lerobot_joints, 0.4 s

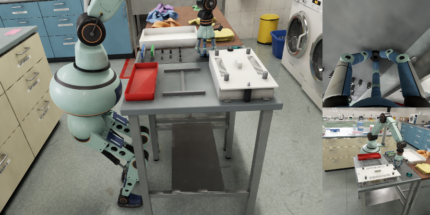R joints -16 30 96 -4 45 112, 480 145 12, 0 0 -100, -5 -100 0, 21, tips 0 -20 147, 15 8 146, -16 8 146. Torso joints 202. Base. Camera 276 -1119 513, -3 84 -54, 100 -1 -7
{"j1.pos": -16.1, "j2.pos": 29.8, "j3.pos": 95.8, "j4.pos": -3.9, "j5.pos": 44.7, "j6.pos": 111.6, "grip.pos": 15, "thumb_x.pos": 0.0, "thumb_y.pos": -20.1, "thumb_z.pos": 146.7, "index_x.pos": 15.4, "index_y.pos": 8.3, "index_z.pos": 146.4, "middle_x.pos": -15.6, "middle_y.pos": 8.2, "middle_z.pos": 145.9, "t1.pos": 201.9, "forward.pos": 0.0, "left.pos": 0.0, "turn_left.pos": 0.0}

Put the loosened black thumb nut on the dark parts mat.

{"j1.pos": -16.1, "j2.pos": 29.9, "j3.pos": 95.7, "j4.pos": -4.0, "j5.pos": 44.8, "j6.pos": 111.7, "grip.pos": 24, "thumb_x.pos": 0.0, "thumb_y.pos": -27.4, "thumb_z.pos": 146.2, "index_x.pos": 23.4, "index_y.pos": 12.5, "index_z.pos": 146.0, "middle_x.pos": -22.0, "middle_y.pos": 12.0, "middle_z.pos": 145.2, "t1.pos": 201.9, "forward.pos": -0.2, "left.pos": -0.1, "turn_left.pos": 0.0}
